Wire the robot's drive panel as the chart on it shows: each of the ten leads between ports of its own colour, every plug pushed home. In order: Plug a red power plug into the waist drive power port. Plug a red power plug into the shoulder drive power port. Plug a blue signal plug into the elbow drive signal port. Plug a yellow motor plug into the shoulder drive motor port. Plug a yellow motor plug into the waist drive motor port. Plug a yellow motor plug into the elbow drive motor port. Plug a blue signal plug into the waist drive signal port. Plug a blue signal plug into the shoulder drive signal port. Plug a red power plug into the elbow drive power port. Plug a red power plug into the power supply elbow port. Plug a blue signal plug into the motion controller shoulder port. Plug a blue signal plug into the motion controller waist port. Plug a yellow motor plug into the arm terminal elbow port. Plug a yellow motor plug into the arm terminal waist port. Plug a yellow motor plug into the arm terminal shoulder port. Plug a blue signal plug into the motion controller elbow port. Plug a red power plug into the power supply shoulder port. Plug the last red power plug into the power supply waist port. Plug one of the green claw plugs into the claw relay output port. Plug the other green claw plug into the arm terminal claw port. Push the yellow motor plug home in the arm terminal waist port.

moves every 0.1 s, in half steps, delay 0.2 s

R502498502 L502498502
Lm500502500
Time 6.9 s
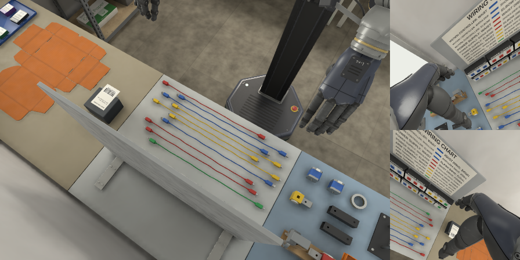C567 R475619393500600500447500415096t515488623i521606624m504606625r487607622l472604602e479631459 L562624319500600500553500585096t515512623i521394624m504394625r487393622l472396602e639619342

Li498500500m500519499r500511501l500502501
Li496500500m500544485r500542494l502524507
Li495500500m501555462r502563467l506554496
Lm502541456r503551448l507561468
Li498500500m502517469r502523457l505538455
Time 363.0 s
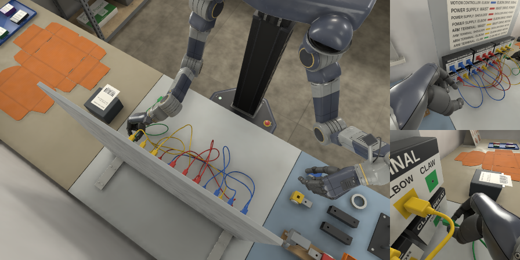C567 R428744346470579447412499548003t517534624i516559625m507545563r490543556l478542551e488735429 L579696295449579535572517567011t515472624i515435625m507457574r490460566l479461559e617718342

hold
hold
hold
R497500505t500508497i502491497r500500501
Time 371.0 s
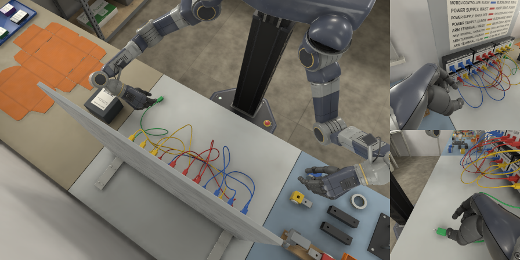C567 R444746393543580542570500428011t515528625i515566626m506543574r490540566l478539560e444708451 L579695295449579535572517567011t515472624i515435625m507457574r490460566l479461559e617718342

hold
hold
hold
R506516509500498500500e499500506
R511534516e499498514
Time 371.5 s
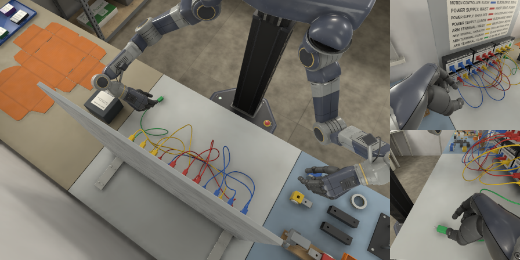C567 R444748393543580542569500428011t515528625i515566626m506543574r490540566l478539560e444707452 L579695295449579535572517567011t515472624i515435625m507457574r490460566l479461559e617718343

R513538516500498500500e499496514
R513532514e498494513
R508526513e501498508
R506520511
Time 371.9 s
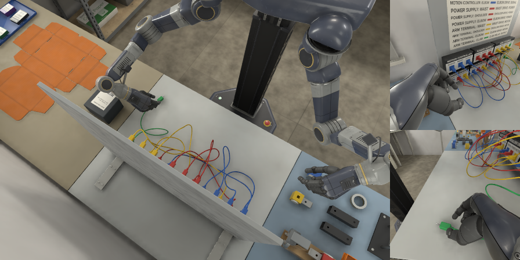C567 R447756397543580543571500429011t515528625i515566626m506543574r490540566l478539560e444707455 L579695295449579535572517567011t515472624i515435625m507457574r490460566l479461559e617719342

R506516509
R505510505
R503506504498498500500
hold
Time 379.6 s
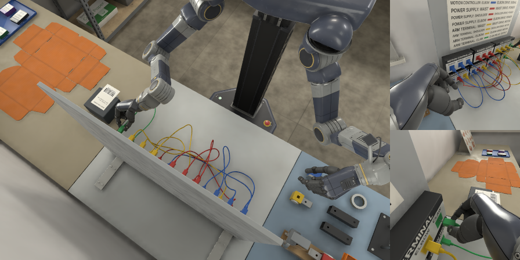C567 R424719347469579448415501553003t515534624i516559625m506545563r490543556l478542551e451714427 L579695295449579535572517567011t515472624i515435625m507457574r490460566l479461559e617718342

hold
hold
R499500496t504520492i503480492
R499500492t505531486i505470485
R496500491t505533484i506468483
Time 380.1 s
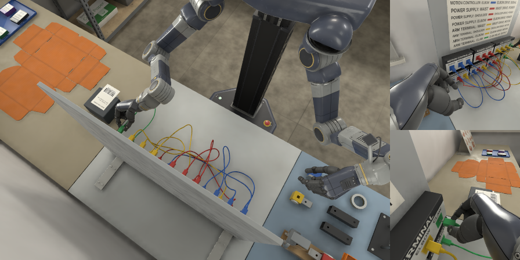C567 R424719347468579448415501553003t515534624i516560625m506545563r490543556l478542551e451714427 L579695295449579535572517567011t515472624i515435625m507457574r490460566l479461559e617718342

R494500489
R496500489e494490491
R497500486
R495502485
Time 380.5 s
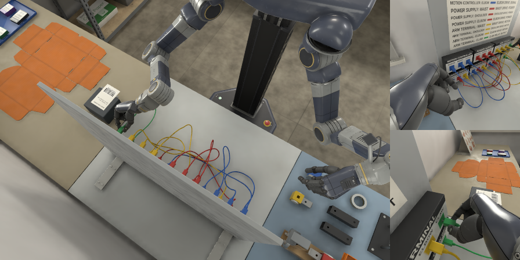C567 R423719345468579448416501553002t515535624i516560625m506545563r490543556l478542551e451713425 L579695295449579535572517567011t515472624i515435625m507457574r490460566l479461559e617718342

R495502483
R494500481
R494502481
Rt505532485i507467483
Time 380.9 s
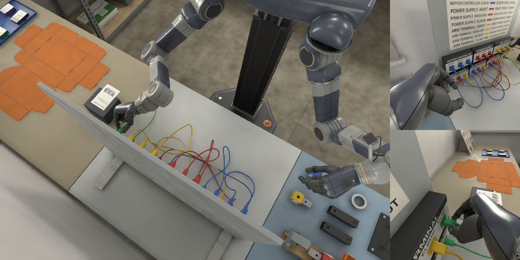C567 R423719344468579448416501554002t515536623i516560625m506545563r490543556l478542551e450712424 L579695296449579535572517567011t515472624i515435625m507457574r490460566l479461559e617718342

R497502484
hold
hold
R497502494
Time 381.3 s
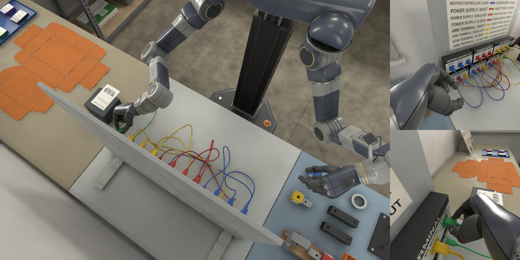C567 R423719344468580449416501554001t513537623i515561625m506545563r490543556l478542551e450712423 L579695296449579535572517567011t515472624i515435625m507457574r490460566l479461559e617718342

R496502501t504524490i505474489
R496502503t501509497i501491497
R497500505t499500500i500501500
Rt500499500i500502500
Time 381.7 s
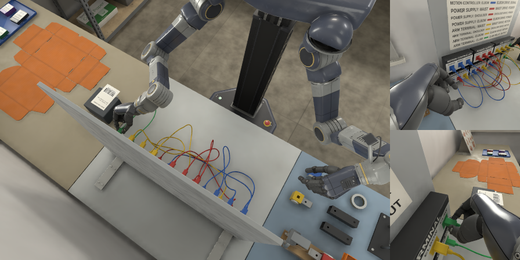C567 R422719344468579448415501553002t513536624i515561625m506545563r490543556l478542551e450713424 L579696295449579535572517567011t515472624i515435625m507457574r490460566l479461559e617718342

Rt500498500i500503500
R499498504t500497499i500504500
R501494508t501495500m500498503r500500503l501498502
R510480519t502495500i500501500m500497505r500499504l500499503
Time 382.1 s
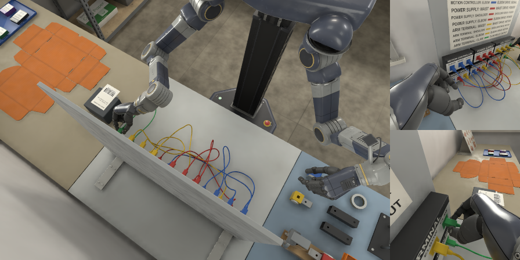C567 R422719344469579448415501553007t513533624i515564625m506545563r490543556l478542551e450713425 L579696295449579535572517567011t515472624i515435625m507457574r490460566l479461559e617718342

R515468526m500499507r500498507l501498506
R515468526t501499501m500500504r500499504l500499503e490490502
R512474520m500500503r500501503l501498503
R510476519500498500500m500500502r500500502l501499503
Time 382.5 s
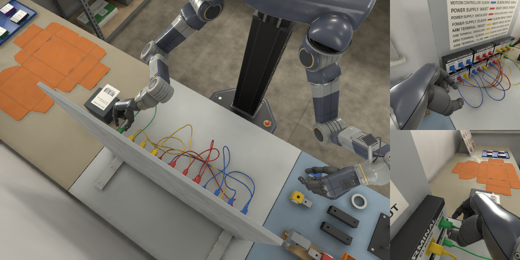C567 R424714348468579447415501553012t515528624i515566626m507542569r490541562l478540556e449712426 L579695295449579535572517567011t515472624i515435625m507457574r490460566l479461559e617719342

R510476519m500500502r500500502e502500500
R512476518m500500502e517514491
R516470509498496500500m500500502r500499501e555544467
R512474518498494500500r500499501l500500501e594568458
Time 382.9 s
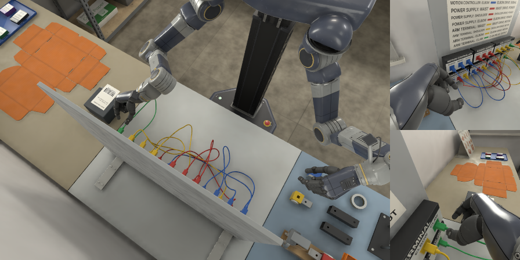C567 R426708352469579447415501552011t515528625i515566625m507542571r490541564l479539559e450713426 L579695295449579535572517567011t515472624i515435625m507457574r490460566l479461559e617718342

R508474543500482502500m500501501e578558492
R507466560501464506500m500501501r500500501e532534531
R500472557499454506500e512524555
R495486548499450506500
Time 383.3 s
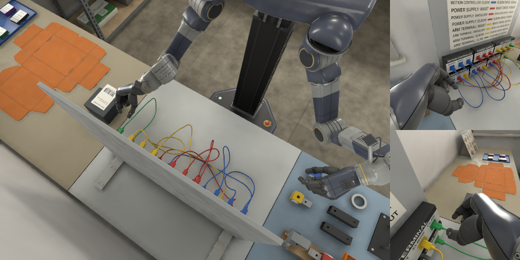C567 R429702358475579444409501542011t515528625i515566625m507543573r490540566l479539560e464724424 L579696295449579535572517567011t515472624i515435625m507457574r490460566l479461559e617719342

R493494540497450507500
R493496538497450507500e516518562
R493494538499448506500e508510555
R493494538499448504500e508506543
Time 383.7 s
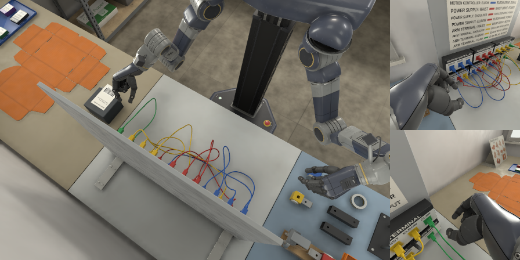C567 R429699367494577437400497505011t515528625i515566625m507543574r490540566l479539560e468729438 L579695295449579535572517567011t515472624i515435625m507457574r490460566l479461559e617718342

R495496538497448505500e504502534
R495496538497448505500
R494494536499448506500
R494494536499448506500
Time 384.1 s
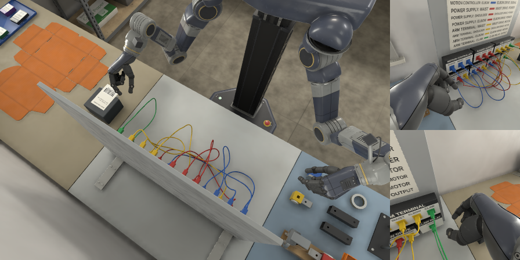C567 R428698376516577438406492466011t515528625i515566625m507543574r490540566l479539560e468730446 L579696295449579535572517567011t515472624i515435625m507457574r490460566l479461559e617719342

R494494536497448505500
R494494536497448505500
R496494533497452507500
R497494529499456506500e468472522
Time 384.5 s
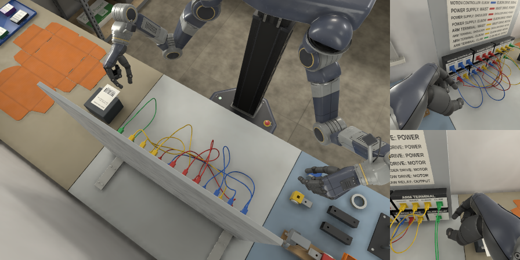C567 R427697384536577447427488433011t515528625i515566625m507543574r490540566l479539560e462726450 L579695295449579535572517567011t515472624i515435625m507457574r490460566l479461559e617718342

R498494525499460504500e467468532
R497496525498464502500e469470532
R496496523498468502500e473472529
R497496519499474504500e478472524
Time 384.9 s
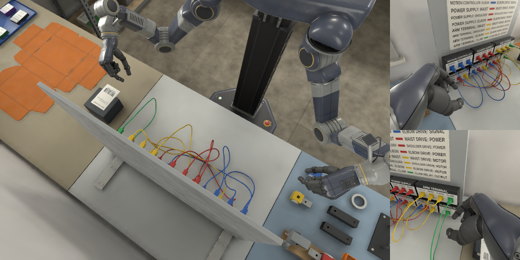C567 R427696390548578460454484413011t515528625i515566625m507543574r490540566l479539560e456720456 L579695295449579535572517567011t515472624i515435625m507457574r490460566l479461559e617718342

R500498512500484502500e486482515
hold
R502498502
hold
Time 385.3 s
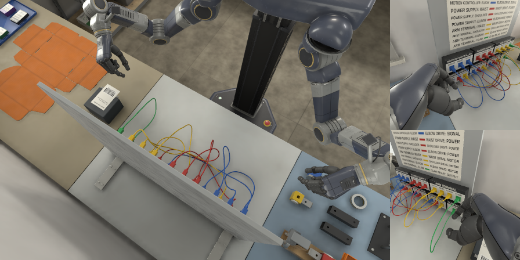C567 R427695394553579468469483406011t515528625i515566625m507543574r490540566l479539560e452716460 L579695295449579535572517567011t515472624i515435625m507457574r490460566l479461559e617718342

hold
hold
R509500492500512500500e510506510
R517502483500526498500e522514518
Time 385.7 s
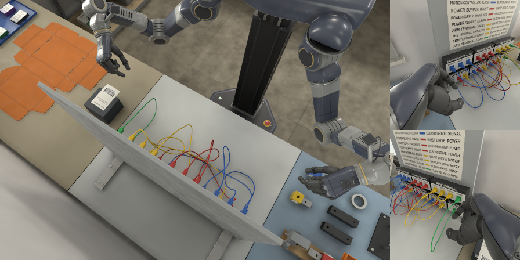C567 R427695394553579468469483407011t515528625i515566625m507543574r490540566l479539560e452716460 L579695295449579535572517567011t515472624i515435625m507457574r490460566l479461559e617718342

R522502478501532496500e528522511
R525502473501538496500e533526500
R528504466501544496500
R532504464501548496500
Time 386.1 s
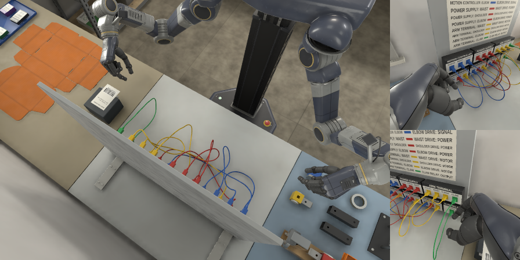C567 R431696388546578457447485416011t515528625i515566625m507543574r490540566l479539560e458720462 L579695295449579535572517567011t515472624i515435625m507457574r490460566l479461559e617718342

R533502461501550496500
R535502461501552496500
R535504461503552495500
R535504459503554493500
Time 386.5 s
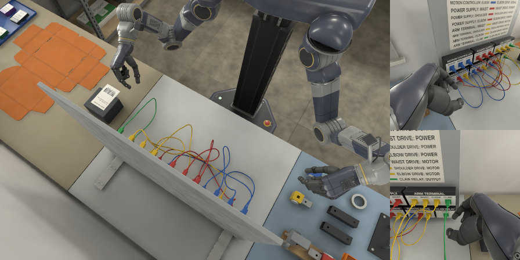C567 R437697378529577444419488442011t515528625i515566625m507543574r490540566l479539560e466727458 L579695295449579535572517567011t515472624i515435625m507457574r490460566l479461559e617718342

R535502459501554494500
R533502459501552496500
R533502459501552496500e457474431
R532502462501550496500e462472414
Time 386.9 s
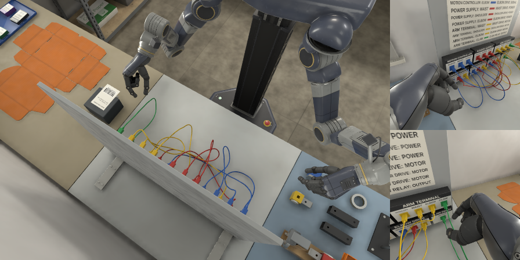C567 R444698369508578437403493479011t515528625i515566625m507543574r490540566l479539560e464727448 L579695295449579535572517567011t515472624i515435625m507457574r490460566l479461559e617718342

R520500474500536498500e480480426
R510498486500520498500e492488459
R505500495500512498500e495490474
R508484486494508501500e526510453
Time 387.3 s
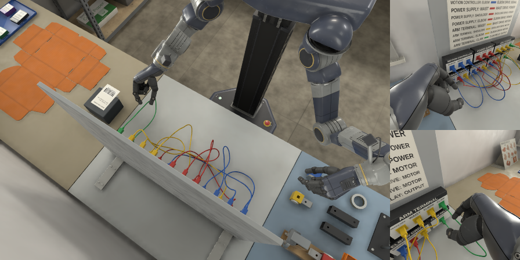C567 R449698362493578438400495506011t515528625i515566625m507543574r490540566l479539560e458722434 L579696295449579535572517567011t515472624i515435625m507457574r490460566l479461559e617718342

R508474478490508502500e578534425
R508494488498510498500e615544428
R507522505509512496500e612538455
R505524507510512498500e569520477
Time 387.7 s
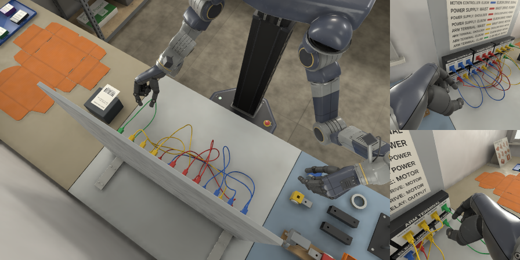C567 R450695358489575435401496513011t515528625i515566625m507543574r490540566l479539560e473728420 L579695295449579535572517567011t515472624i515435625m507457574r490460566l479461559e617718342

R504510499502512500500e532504484
R503500493500512500500e519498480
R510500486500520498500e542496464
R518500476500528498500e568494451
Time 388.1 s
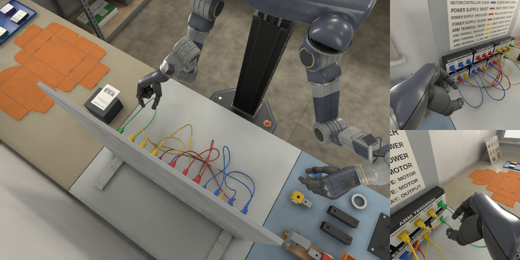C567 R451698358484578440402497522011t515528625i515566625m507543574r490540566l479539560e483730416 L579695295449579535572517567011t515472624i515435625m507457574r490460566l479461559e617718342

R521502472502530498500e574488450
R517514460501534496500e567484455
R507532440501540496500e561480458
R492544434502532498500e553482468
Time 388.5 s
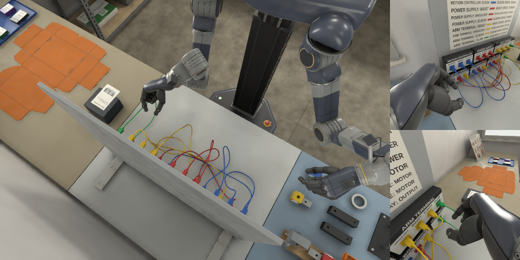C567 R455700351473579446410499544011t515528625i515566625m507543574r490540566l479539560e498728405 L579696295449579535572517567011t515472624i515435625m507457574r490460566l479461559e617718342

R479548441500516500500e536490483
R476542456
R478532469
R485518483
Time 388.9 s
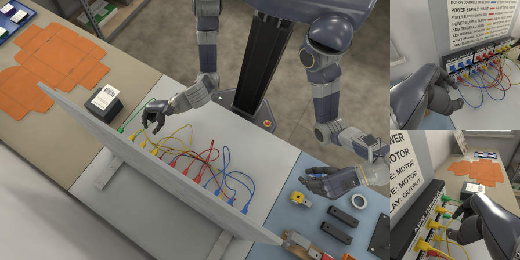C567 R451710338465580452418499558011t515528625i515566625m507543574r490540566l479539560e506725401 L579696295449579535572517567011t515472624i515435625m507457574r490460566l479461559e617719342

R493506495
hold
hold
hold
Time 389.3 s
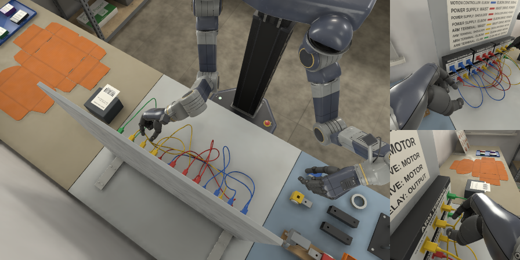C567 R450712335465580451418500557011t515528625i515566625m507543574r490540566l479539560e506725400 L579696295449579535572517567011t515472624i515435625m507457574r490460566l479461559e617719342

hold
R490512492
R483524483
R483524483
R488518488
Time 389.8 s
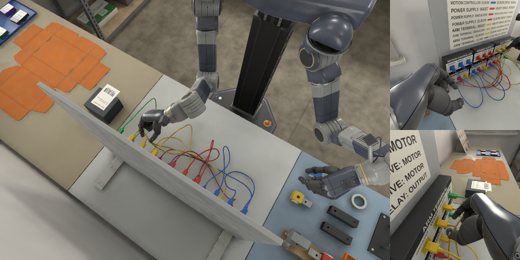C567 R448715333465580451418500557011t515528625i515566625m507543574r490540566l479539560e505725400 L579696295449579535572517567011t515472624i515435625m507457574r490460566l479461559e617719342

R491514494
R493510497
R496506501
R498502502
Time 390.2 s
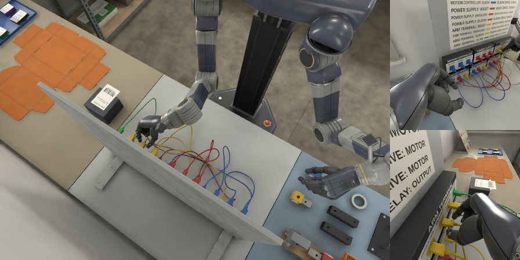C567 R445719331465580451418500557011t515528625i515566625m507543574r490540566l479539560e504725401 L579696295449579535572517567011t515472624i515435625m507457574r490460566l479461559e617719342

hold
Rt500505500i500496500
Rt500506500i500495500
Rt500506500i500495500
Rt500505500i500494500
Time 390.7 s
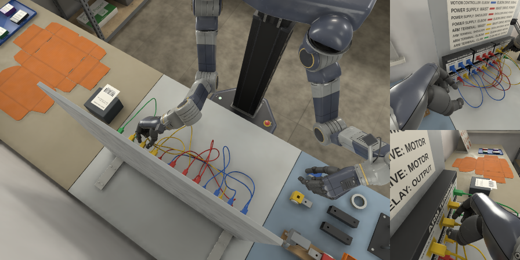C567 R445719331465580451418500557008t515530625i516564626m507543574r490540566l479539560e504725401 L579696295449579535572517567011t515472624i515435625m507457574r490460566l479461559e617719342

Rt501506498i501493498
Rt502519493i503481493m500500498r500500498l500501498
Rt504531486i506471485m500500497r500500497l501500497
Rt504534483i506468483m500500497l501500497
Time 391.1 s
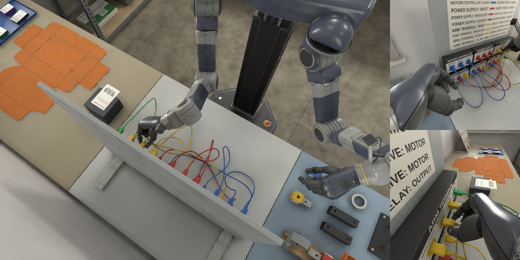C567 R445719331465580451418500557003t515534625i516560626m507543573r490540566l479539559e504725401 L579696295449579535572517567011t515472624i515435625m507457574r490460566l479461559e617719342

R500498502t504534483i507467483m500500497r500500497l501500497
R502498498m500500497r500500497
R501498492m500500497l500500498
R498500490t505533484m500500497r500500497l500500498
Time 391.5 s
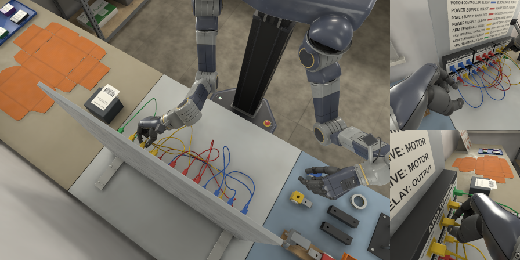C567 R445719331465580451418500557001t515535624i516559625m507543570r490540562l479539556e504725400 L579696295449579535572517567011t515472624i515435625m507457574r490460566l479461559e617719342

R498500488498500498500
R495500485i507466482m500500497r500501497l500501498
R495500485
hold
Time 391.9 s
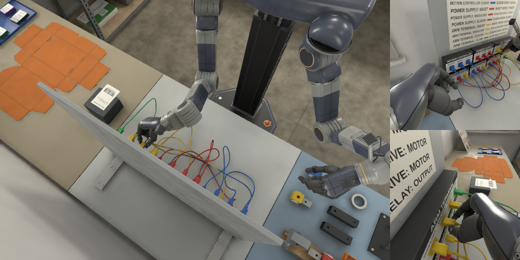C567 R445719330465580451419500559001t514536624i515560626m507544567r490540559l479539554e504724399 L579695296449579535572517567011t515472624i515435625m507457574r490460566l479461559e617718342

R495502487t507531485m500501498r499501498l500501499
hold
Rt506532484r500501499l500501499
R496502491
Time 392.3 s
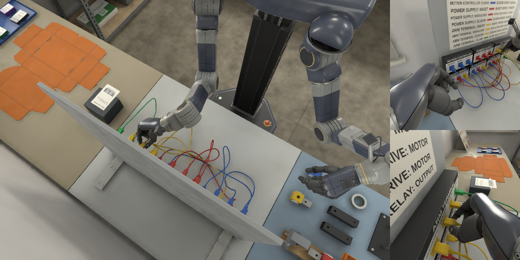C567 R445719329465580452419501559001t513536623i515560626m507544564r490542557l478541552e504724399 L579695296449579535572517567011t515472624i515435625m507457574r490460566l479461559e617718342

R495502495
R496502501t505525490i505473488r500501499
R497500505t502509497i502490497r499500500
R497500505t499500500i500501500r500499500
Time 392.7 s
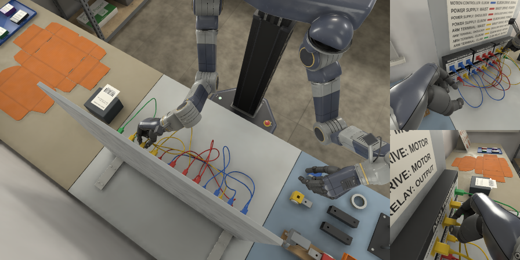C567 R445719329465580451419501558001t513536624i515560626m507545563r490542556l478541551e504724399 L579695295449579535572517567011t515472624i515435625m507457574r490460566l479461559e617718342

Rt499499500i499502500r500499500
R497500505t499498500i499503500
R497498507t500497500i499504500
R499494508t502494500i500504500m500500502r500499502l500499504
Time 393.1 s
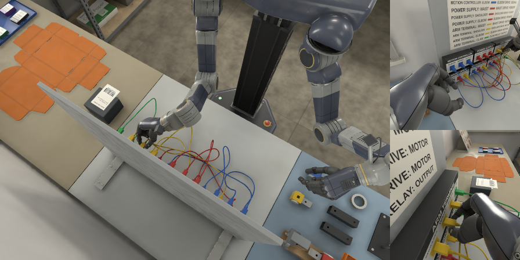C567 R445719329466580451418501558006t512533624i515563626m507545563r490541556l478541551e504725400 L579696295449579535572517567011t515472624i515435625m507457574r490460566l479461559e617718342

R507480517t503495500i500502500m500499507r500499506l500499503
R518464529t503496500m499499505r500499505l501499506
R526444544500498502500t501499500l501499504
R527430556500492502500m500499504r500500502l501499504
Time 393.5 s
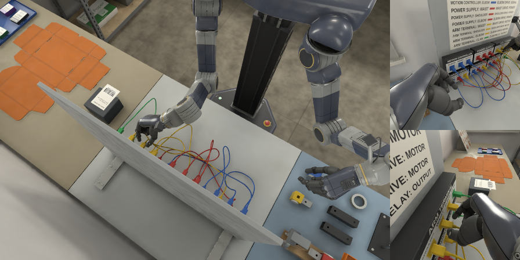C567 R447715333466580451418501558013t515527624i515566626m507544568r490540561l478540555e505725400 L579696295449579535572517567011t515472624i515435625m507457574r490460566l479461559e617719342

R514434566500478502500t500501500r500500502l500500502
R499450571498462502500r500500502l500500502
R484470566499454504500m500500502r500500502
R472486558499450504500m499501502r500500502
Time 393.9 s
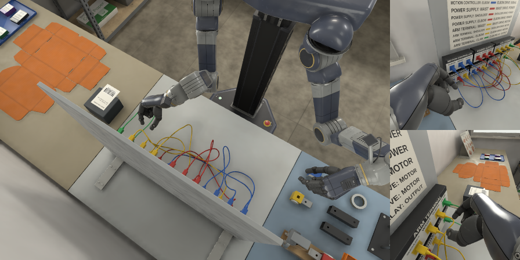C567 R450701346473579445410500543012t515527624i515566626m507542572r490540564l479539559e504727403 L579696295449579535572517567011t515472624i515435625m507457574r490460566l479461559e617719342

R469494553499448504500
R471494552497450507500
R473494552497450507500
R473494552499448504500
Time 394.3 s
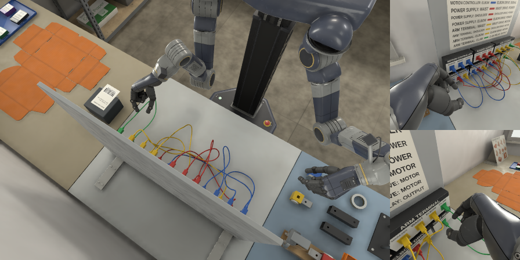C567 R445699358493578438400496506012t515528624i515566626m506543574r490540566l479539560e499731412 L579696295449579535572517567011t515472624i515435625m507457574r490460566l479461559e617718342

R471496550499448504500
R471494550497448505500
R473494550497448505500
R472492548497448507500
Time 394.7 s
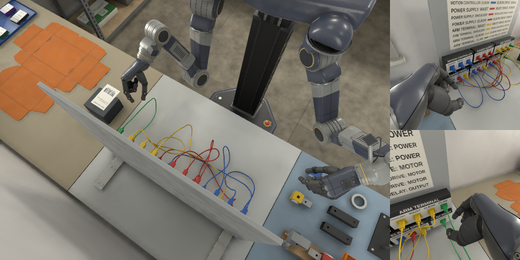C567 R439698370518577439408492463012t515528624i515566626m506543574r490540566l479539560e489730412 L579696295449579535572517567011t515472624i515435625m507457574r490460566l479461559e617718342

R475492541497454507500e430484517
R480494536499460504500e430496560
R480496536499462504500e432500584
R477496541497458505500e432494592
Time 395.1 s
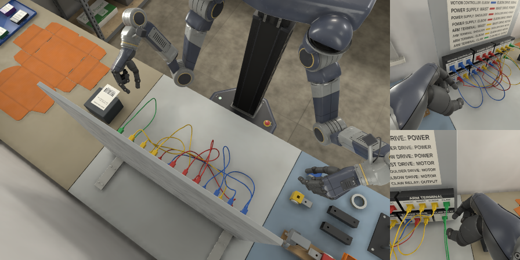C567 R434697379534578447426487434012t515528624i515566626m506543574r490540566l479539560e474727417 L579695295449579535572517567011t515472624i515435625m507457574r490460566l479461559e617718342

R476496545496454503500e434484594
R475494543498456502500e443476586
R479494539499460504500e453470574
R482496534499464504500e461472562
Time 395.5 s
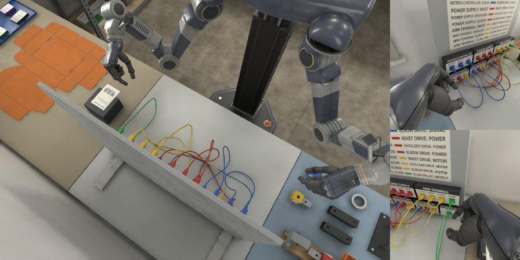C567 R430696387547578459450485415012t515528624i515566626m506543574r490540566l479539560e460724437 L579695295449579535572517567011t515472624i515435625m507457574r490460566l479461559e617718342

R485496529498472502500e470474548
R493496518498486500500e485486527
hold
hold
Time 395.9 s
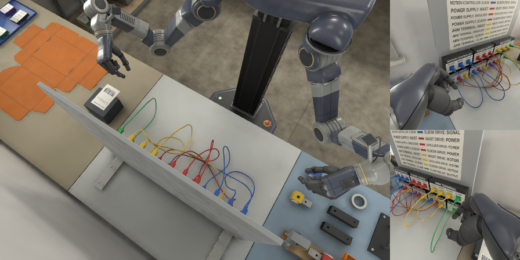C567 R427695394553579468468483407012t515528624i515566626m506543574r490540566l479539560e453719448 L579695295449579535572517567011t515472624i515435625m507457574r490460566l479461559e617718342

hold
R500500500500500500500
hold
hold
